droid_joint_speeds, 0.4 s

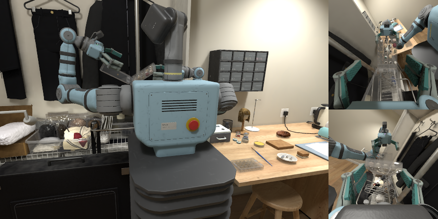R joints 53 2 127 89 -87 -28, 332 10 725, 5 100 2, 89 -5 45, 88. L joints 81 40 103 117 -106 151, 332 177 773, 20 -89 -41, -88 2 -48, 106. Torso joints 280. Camera -573 168 755, 94 -22 -24, -22 -97 1

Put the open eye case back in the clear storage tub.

[-0.03, -0.22, 0.02, -0.18, -0.14, -0.04, 0.37, -0.28, 0.14, 0.92, -0.40, 0.29, 0.27, 0.11, 0.000]
